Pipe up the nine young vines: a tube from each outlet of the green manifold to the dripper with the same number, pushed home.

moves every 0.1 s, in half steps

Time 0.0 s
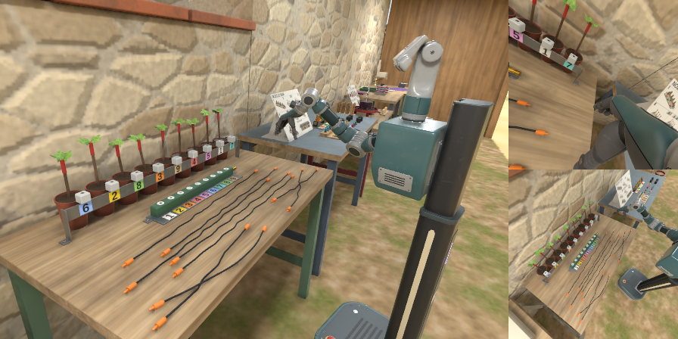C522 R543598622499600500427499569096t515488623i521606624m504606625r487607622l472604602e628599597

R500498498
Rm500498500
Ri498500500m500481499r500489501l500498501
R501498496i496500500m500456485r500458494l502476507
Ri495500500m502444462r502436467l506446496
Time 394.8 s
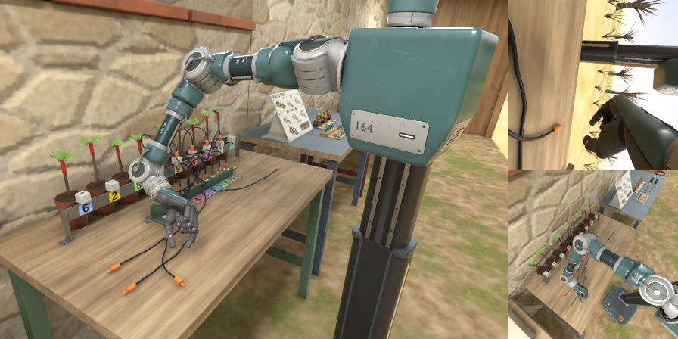C522 R459615414508559420600497509010t515529624i516565625m506543574r490540566l478539559e465518474

R491498475500438500500
R493500477500438500500
R493500477500438502500
R496498478500444502500
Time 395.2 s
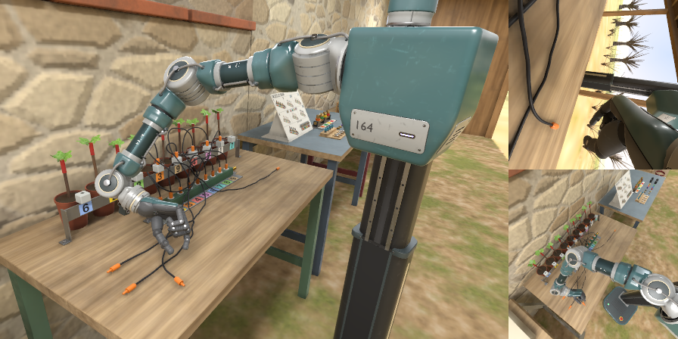C522 R457616409546560434583498556010t515529624i516565625m506543574r490540566l478539559e458524459

R498498482500454500500
R500498488500468500500
R500498492500480500500
R501498496500490500500
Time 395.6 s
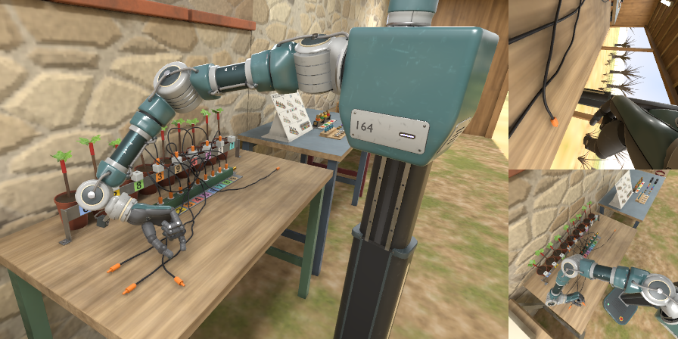C522 R457615407561560448566498575010t515529624i516565625m506543574r490540566l478539559e455526449

hold
hold
hold
R504516499502500502500
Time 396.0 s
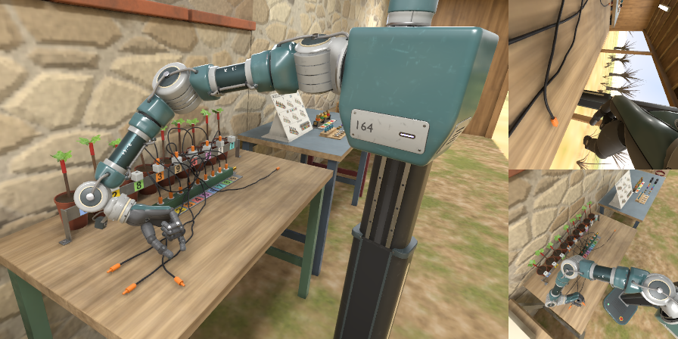C522 R457615407562560449565498576010t515529624i516565625m506543574r490540566l478539559e455527448

R504538499503500504500
R504562499503498505500e500536459
R504578499503498505500e503548448
R504574497503500505500
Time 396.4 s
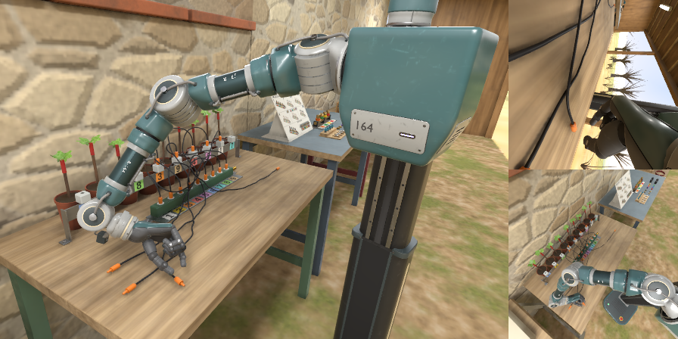C522 R457629406561563451564498577010t515529624i516565625m506543574r490540566l478539559e455533441

R504560499503500504500
R502540502
R502524502
hold
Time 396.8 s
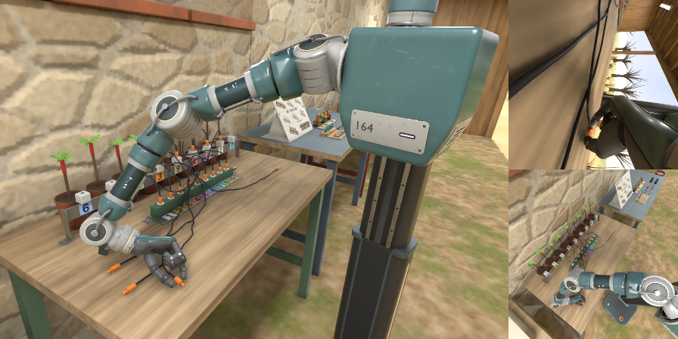C522 R457637406560563452564498577010t513529624i515565625m506543574r490540566l478539559e457541436

R504502499
Rt502500500i500499500
R504502499t503500500
Rt502502500i500498500
Rt502504500i500495500
hold
Rt502505500i501494500
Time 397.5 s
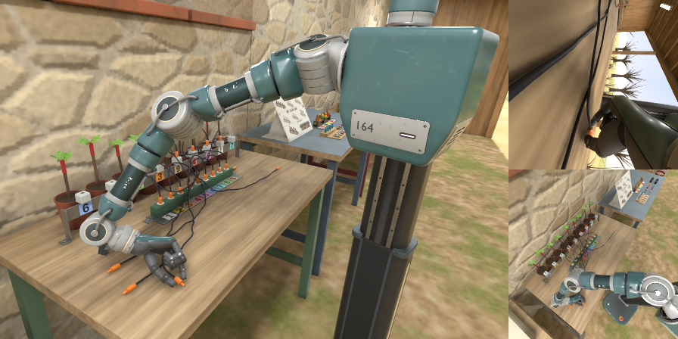C522 R457637406560563452564498577007t513531624i515564626m506543574r490540566l478539559e457541435

Rt502505500i501493499
Ri501492499
Rt501505500i501491499
Rt501505500
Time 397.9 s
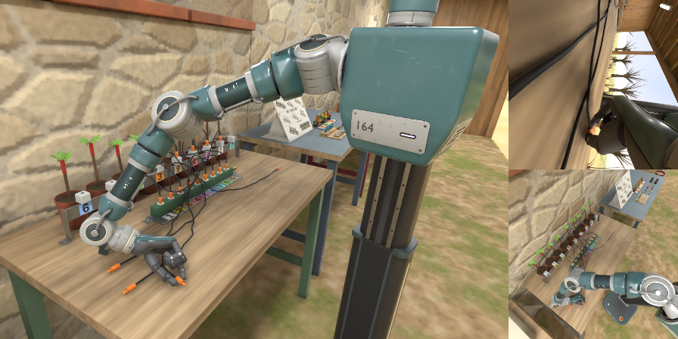C522 R457637407560563452564497577002t514535625i515562627m506543574r490540566l478539559e457541435

Rt501505500i501491499
Rt501503499i501492498
Rt502509497i502485495m500500498r500500499l501500499
Rt503515494i504479492m500500497r500500497l501500497
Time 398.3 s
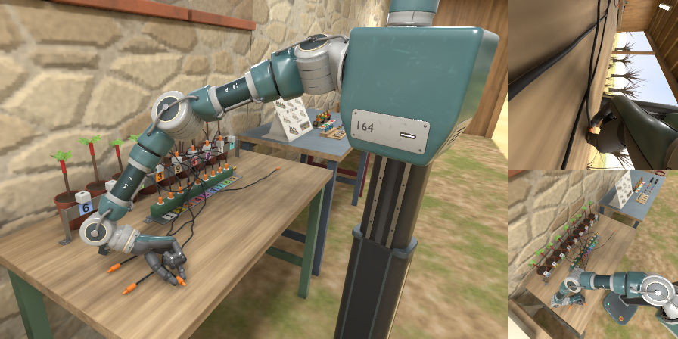C522 R457637407561563452564497577000t514537624i515561627m506543574r490540565l479539559e457541435

Rt503517494i504477491
Rm500500497r500500497
Rm500500497r500500497l500500498
R502496498m500500497l501500498
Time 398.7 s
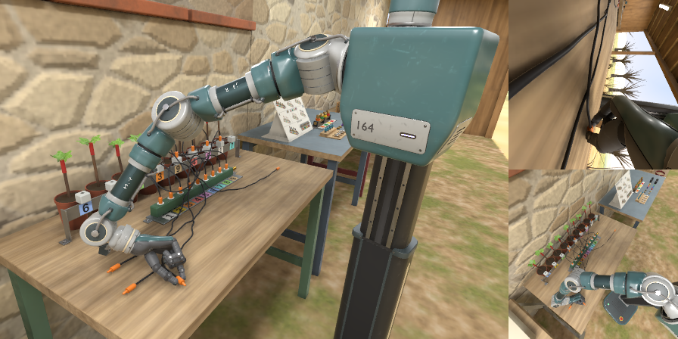C522 R457637407561563452564497577000t514538624i515560627m506544570r490540562l479540556e457541435

R502486498501500504500m500500497r500500497l501501498
R500466502503500505500m500500497r500500497l500501498
R499448513506498507500t502512496i503484495m500500497l500500498
R490434529512494516500t501507498i502488497m500500497r500501498l500500498
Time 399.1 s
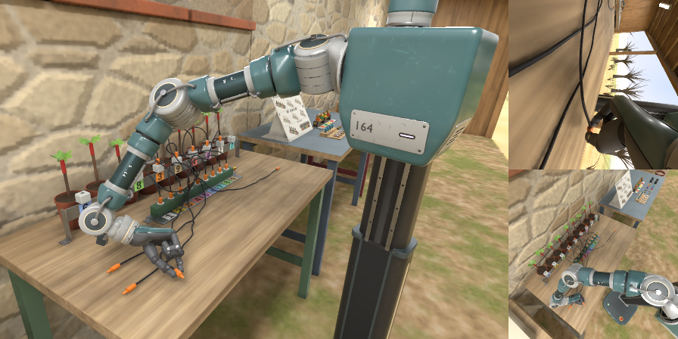C522 R456630408558567455563497577000t514537624i516559626m506544567r490540559l479540553e455535440

R481424545520490527500m500500497l500501498
R472420563529488539500t501509497
R469420578534484546500i501490497m500501498r499501499
R467422585535482552500t502513496i502488496r499501499
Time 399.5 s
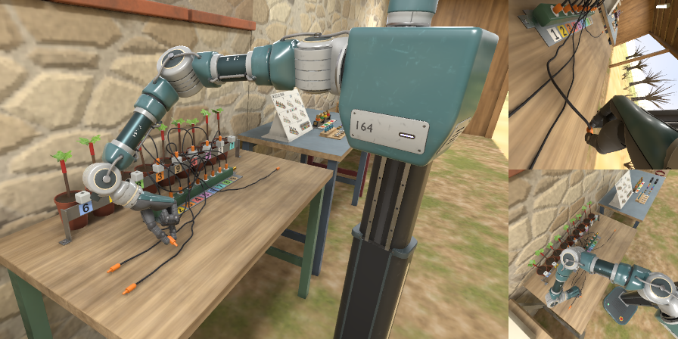C522 R449614423538589476556499583001t514535625i516558627m506544564r490541557l478541551e455517456

R465422585534482556500t502514495i502487495
R463424587533484559500t503516495i503485495r500501499
R463426587531484559500t503518494i503484494
R462432592530482557500t503519494i503481493m500500499r500502499
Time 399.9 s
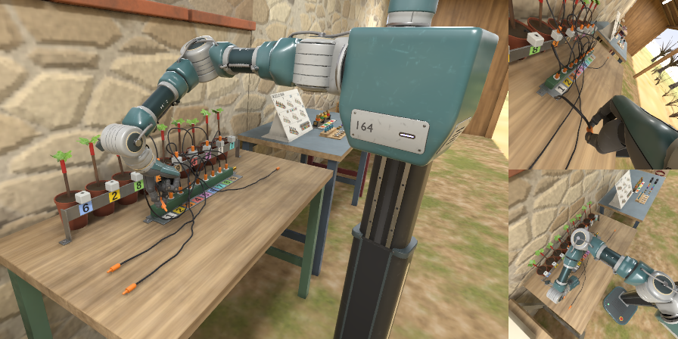C522 R439599442499600499546501589000t514537624i517558627m506545563r490542556l478541551e465510476

R460442594528482554500t503519493
R458458601524478548500t503518493i502480492
R455476607519476543500
R450494615516472536500
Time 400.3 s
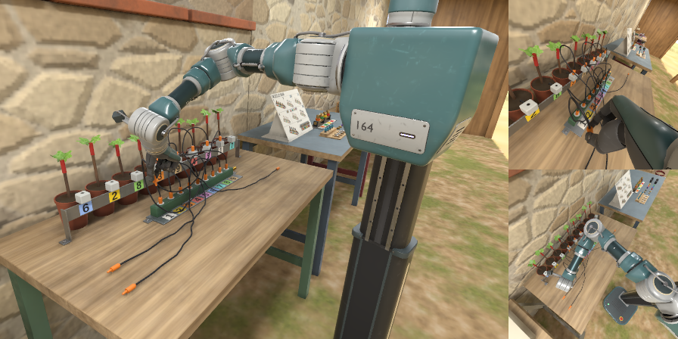C522 R428592464466593510532501595000t514536624i516558626m506545563r490543556l478541551e479510490

R447506619510470531500
R446512624508468529500e571492545
R448512623508468527500
R454512612507472525500e539480522
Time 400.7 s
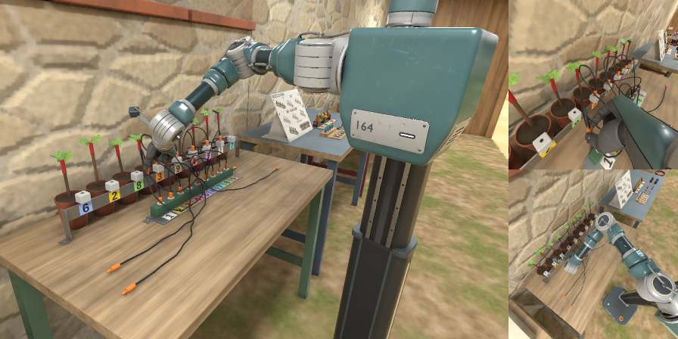C522 R416594488446584505510501599000t514536624i516558626m506545563r490543556l478541551e493508500

R459510596504476522500e523478512
R470508570501482516500
R481506547502488510500
R491502524
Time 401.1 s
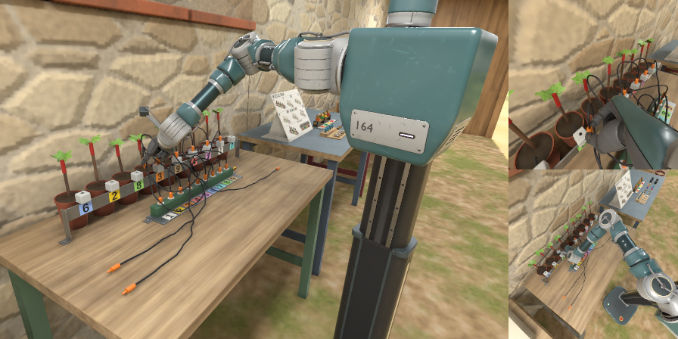C522 R410595500437578500500500600000t514536624i516558626m506545563r490543556l478541551e497505502

R498500509502498502500t503513496i503486495
Rt502509498i501490497
hold
Rt502510497i501490497m500500501
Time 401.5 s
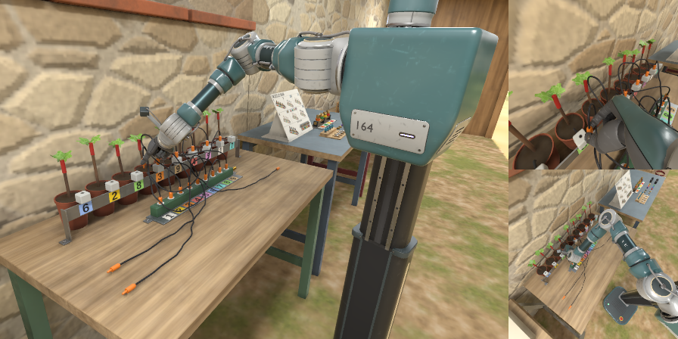C522 R409595502437578500499500600001t515536625i516559627m506545563r490543556l478541551e497505502

hold
R498500498
R483506497
R469512496
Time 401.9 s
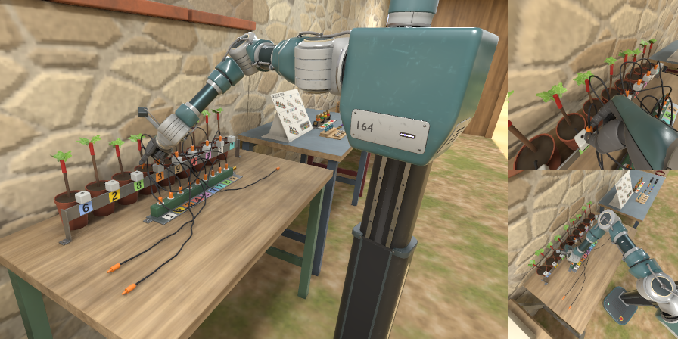C522 R408596502437578500499499600001t515536625i516559627m506545563r490543556l478541551e496505502

R467510497e461500478
R477508497e467494480
R491506498
R500506498
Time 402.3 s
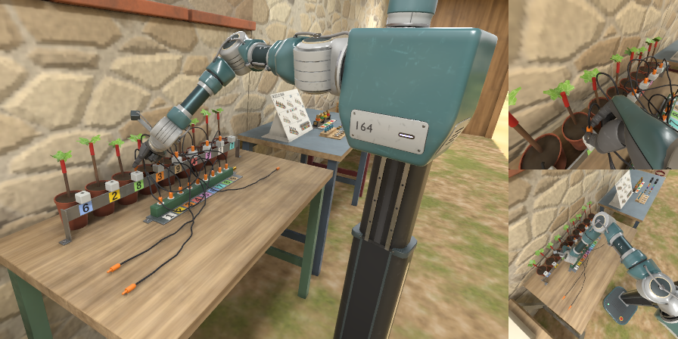C522 R403598501437578500499500600001t515536625i516559627m506545563r490543556l478541551e490505498

R502506500t500510497
R504508499
R504506499
R502504498
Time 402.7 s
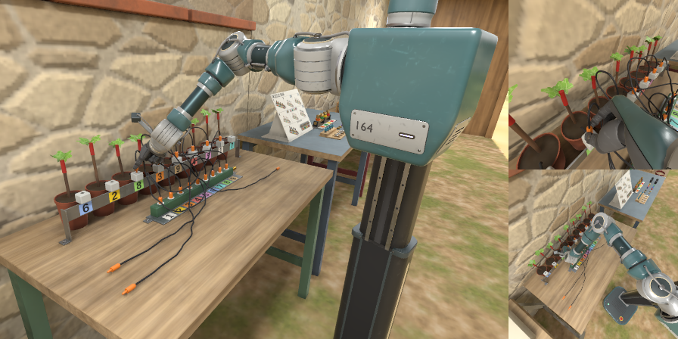C522 R403600501437578500499499600001t515536625i516559627m506545563r490543556l478541551e489506497

R502502498
hold
Ri502488496
Rt500512496i502487495
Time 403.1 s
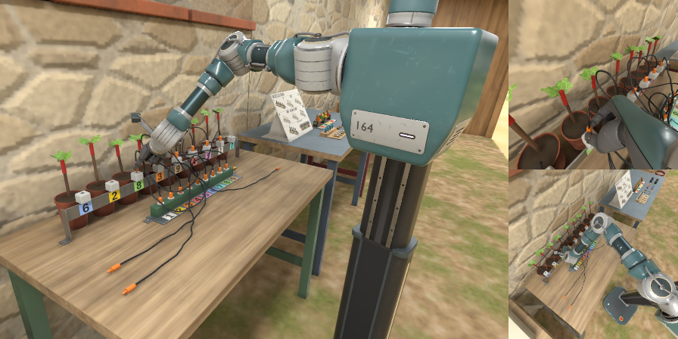C522 R403600501437578500499499600001t515536625i516559627m506545563r490543556l478541551e488506497

Rt501516494i503483493
R502500498t502524490i504476489
R503502495t502525490i504475490
R505506495t501516494i502483494m500500499
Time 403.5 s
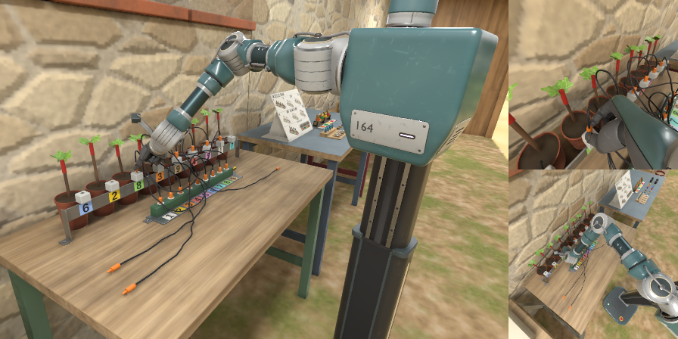C522 R403600501437578500499499600000t514537624i517558626m506545564r490543556l478541551e488506497

R505508497
R504512499t502519493i502479492e483496487
R504514499t503522491i504477490e479498486
R502514498t503525490i505474489e481498486
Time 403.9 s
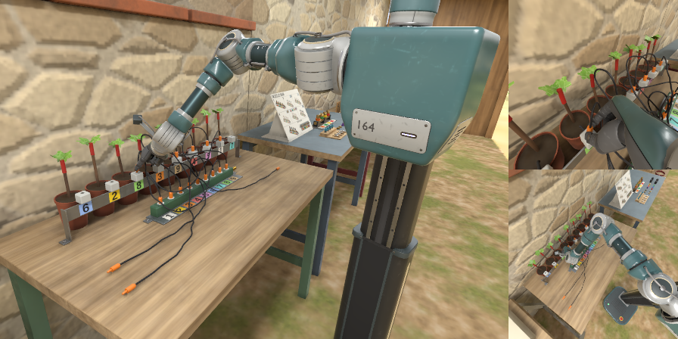C522 R404601501436577500499499600000t516537624i516558626m506545563r490543556l478541551e487505496

Rt503528488i506471487e486502491
R497504496t502530486i506469485
R495498495
hold
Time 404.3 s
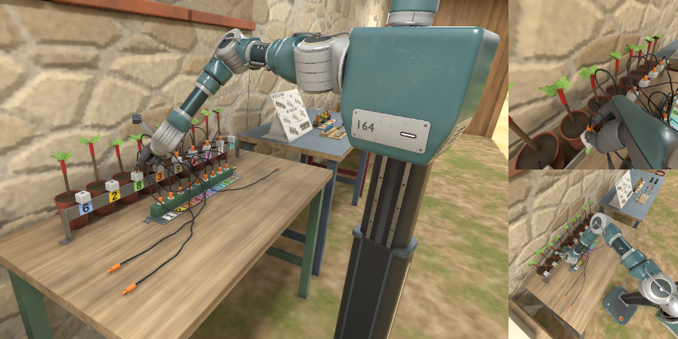C522 R403601501437577500499499600000t516538624i516559626m506545563r490543556l478541551e486504496

Ri506468484
R501500496
hold
hold
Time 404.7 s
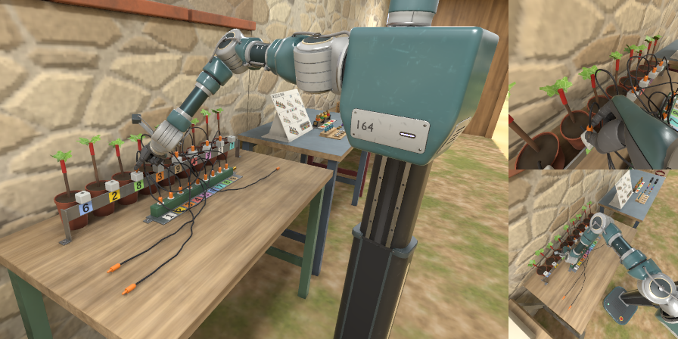C522 R403601501437578500499499600000t515538624i516559626m506545563r490543556l478541551e487504496

R501500494
hold
R501504494
R503508493
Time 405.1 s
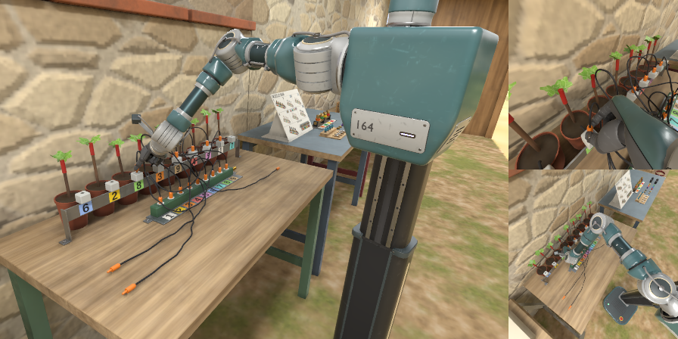C522 R403601501437577500499499600000t515538624i516559626m506545563r490543556l478541551e486504496

R503512493
R503514495
R501514496
R499512494
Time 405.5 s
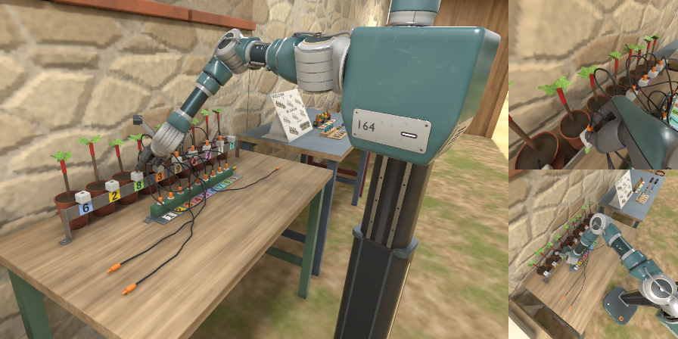C522 R404601501436577500499499600000t516538624i516559626m506545563r490543556l478541551e486505495

R497506495
R497500495
R497500495
hold
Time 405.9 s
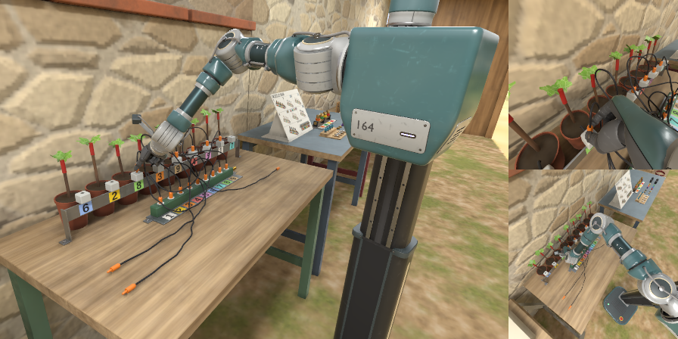C522 R403601501437577500499499600000t515538624i516559626m506545563r490543556l478541551e486504496

hold
hold
R501502494
R500502492
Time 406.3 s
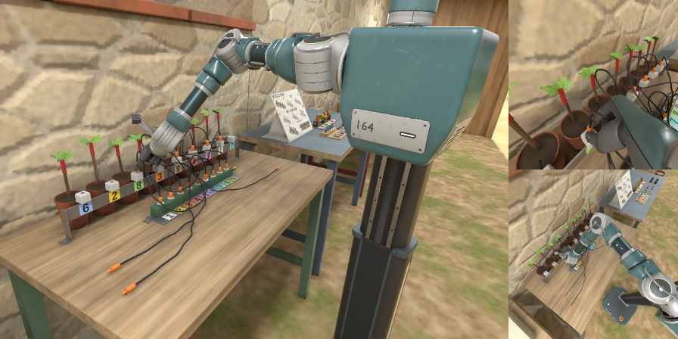C522 R403601501437577500499499600000t515538624i516559626m506545563r490543556l478541551e486504496

R500504492
R503508493
R503512493
R503514493
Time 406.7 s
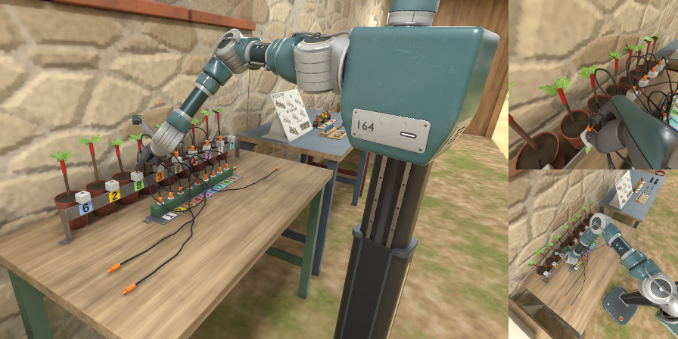C522 R404601501436577500499499600000t515538624i516559626m506545563r490543556l478541551e486504496

R501514494
R501512494498498498500
R499506494t502528487
R496502493
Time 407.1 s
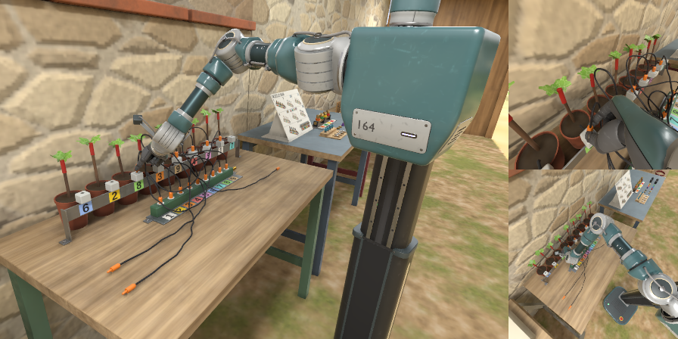C522 R404601501436577500499499600000t515538624i516559626m506545563r490543556l478541551e486504496

R496500493
hold
hold
hold
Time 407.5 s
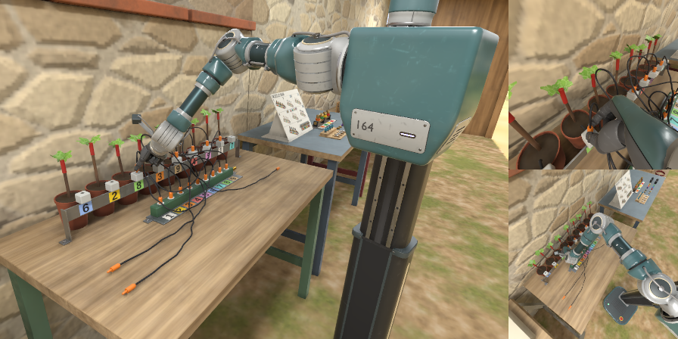C522 R403601501437577500499500600000t513538624i516559626m506545563r490543556l478541551e486504496

Rt505529486i506467483
Rt505530485i506466482
R503506493
R503510493
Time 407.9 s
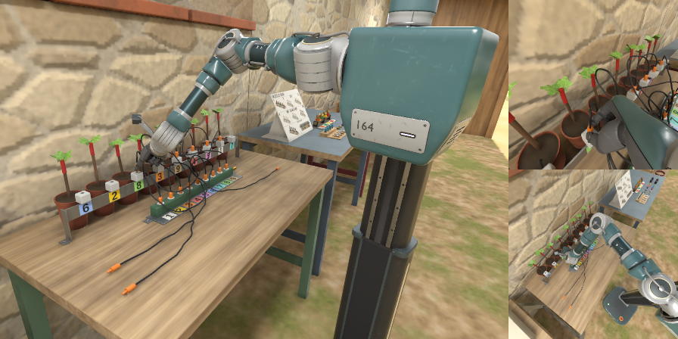C522 R403601501436577500499500600000t513538624i517558626m506545563r490543556l478541551e486504496

R503514493
R503516495
R503516493
R501514494
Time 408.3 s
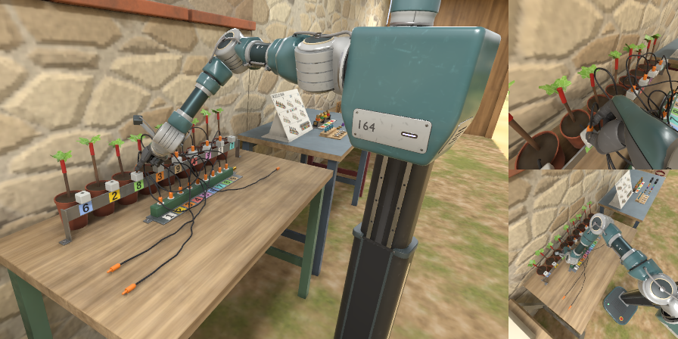C522 R404601501436577500499499600000t514538624i517558626m506545563r490543556l478541551e486504495

R499508494
R497502495
R497502495
R499502494
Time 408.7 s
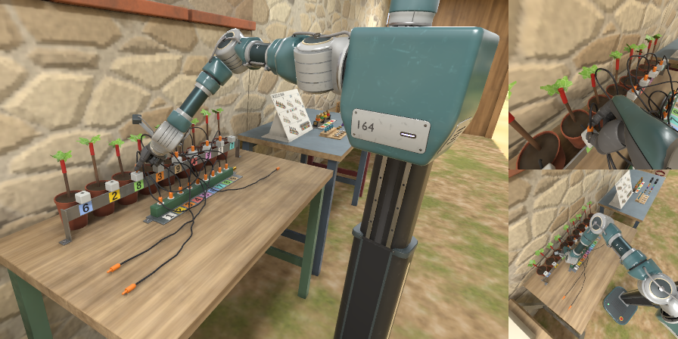C522 R403601501436577499499500600000t513538624i517558626m506545563r490543556l478541551e486504496

hold
Rt507531486i506466482
Rt507532485i506465481
Rt507533484i506464480
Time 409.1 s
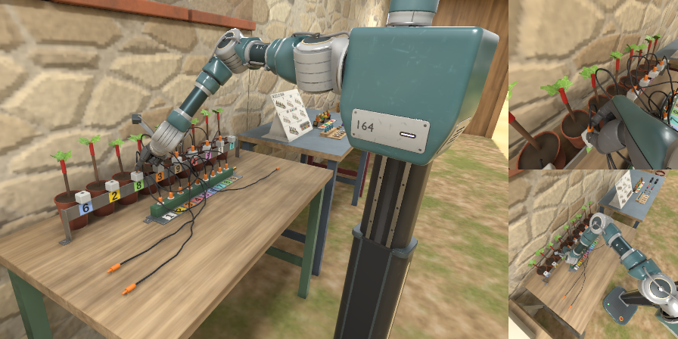C522 R403601501436577499499500600000t513538624i517558626m506545563r490543556l478541551e486504496

Ri507464480
R501508496t508534483
R503512495
R503516495
R503518495
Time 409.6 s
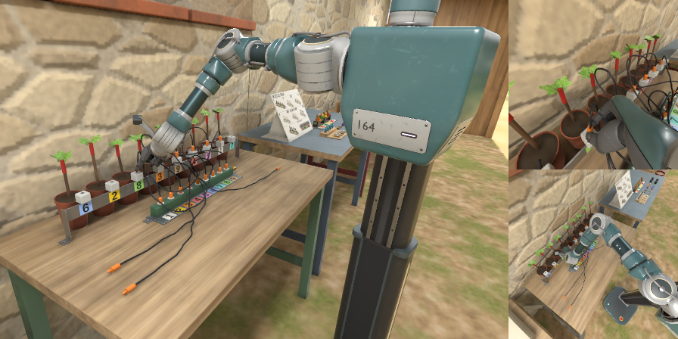C522 R404601501436577500499499600000t514537624i516558626m506545563r490543556l478541551e486504495

R501518494
Rt505534483
R498506492
R496500493
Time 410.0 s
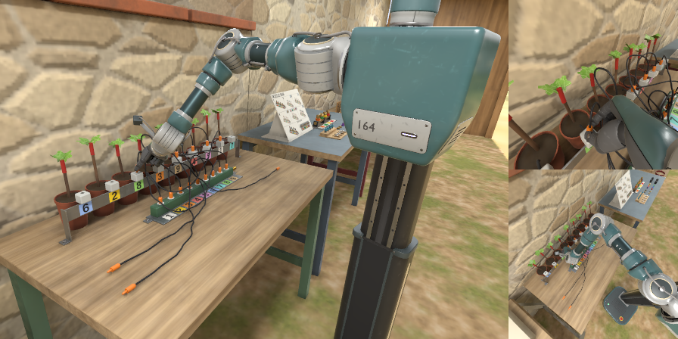C522 R404601501436577500499500600000t516537624i516558626m506545563r490543556l478541551e485504495

R496500493
hold
hold
R501500494t504526489i505471487
R501500494500500498500t501509497i501490497
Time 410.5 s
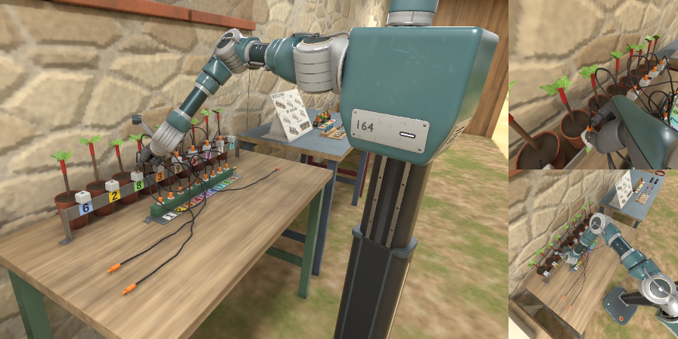C522 R403601501437577500499500600000t515537624i516558626m506545563r490543556l478541551e486504496

R501498494499500496500t500499500i500501500
R499496494500500492500t500499500
R497490496501500475500t500498500i500501500
R494482501500500459500t501498500i500501500
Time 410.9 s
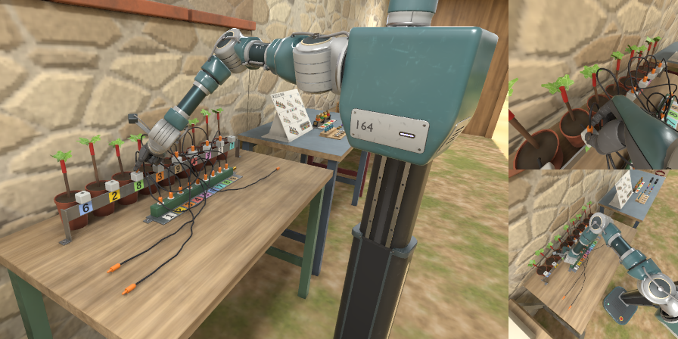C522 R403601500444583500499499600003t514535624i516561627m506545563r490543556l478541551e486504495

R491476504501500445500t500494500i499504499m500500502r500499501l500499501
R489476504501500438500t500494500r500500503l500499504
R488482502500498441500t500496500m500499507r500499504l500499503
R492490502500498449500i500501499m500499504r500499503l501499506
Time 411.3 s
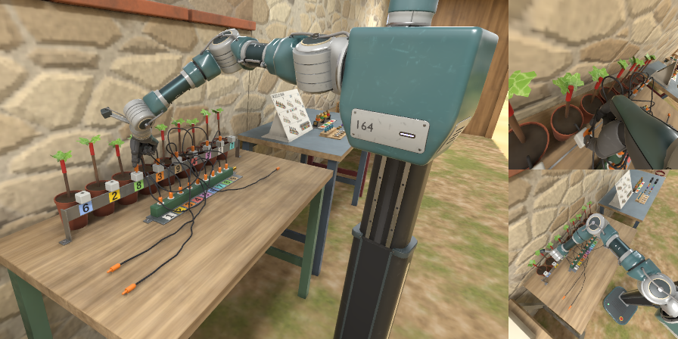C522 R402597502481598500499500600010t514529624i515565626m507545565r490543559l478540554e481505492

R498494498500500469500m500499507r500498506
R502496498500500488500i500499500m500500505
Rm500500505r500499504l500500502
Rr500500502
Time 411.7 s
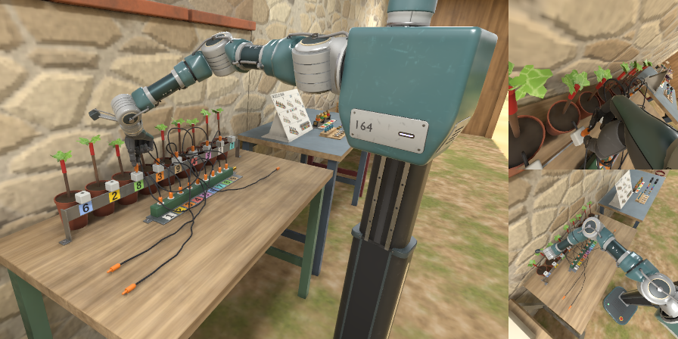C522 R402596501495600499499501600010t515529624i515565625m507543572r490541564l479540558e478506489

Rr500500502
hold
R502500500t500505500i500494500
R502500500502500500500
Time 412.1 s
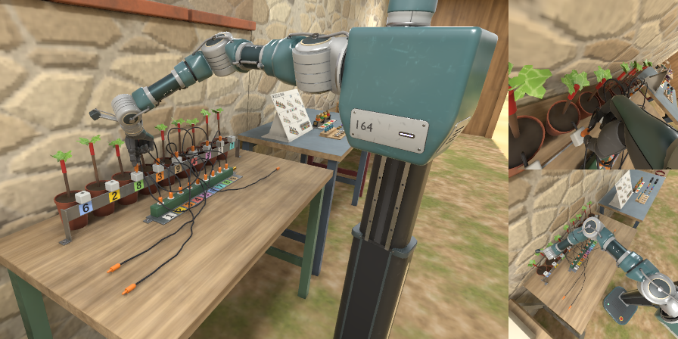C522 R402597502495600499499501600009t515530624i515564626m507544574r490540566l478540559e478506489

Ri501493500
R502498500t500504500i501493500
Rt500504500i501493500
Rt500504500i501493499
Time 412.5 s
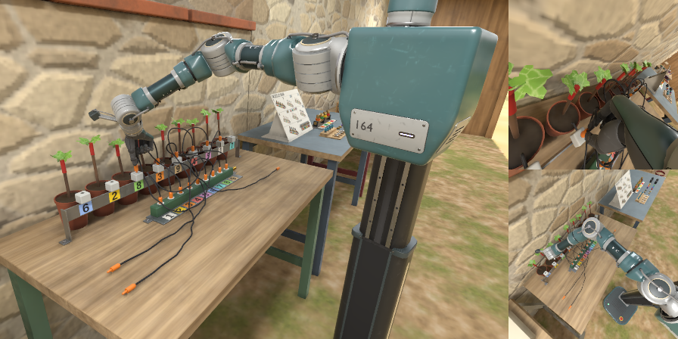C522 R402597502495600500499500600000t515536624i516555626m507544574r490540566l478540559e477506489

R502500500t500504500i501493498
R502502500t500505500i501493498
R504506497t500505500
R504512497t500503499i500496499
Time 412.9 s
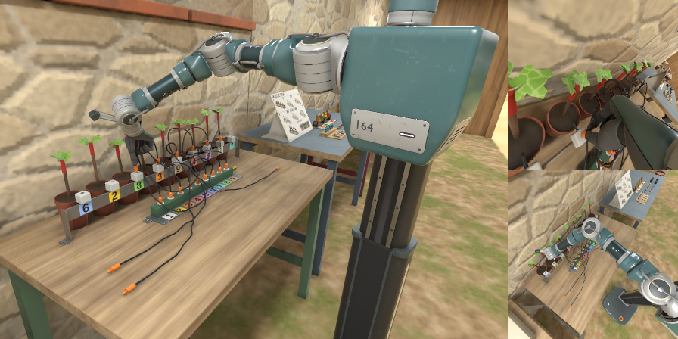C522 R402597502495600500499500600000t515538625i516554626m507544574r490540566l478540559e477507489

R504514497t501509497i502490497m500500499r500500498
Rt501510497i502489496m500500497r500500497l500500498
hold
R504512497m500500497r500500497l501500497
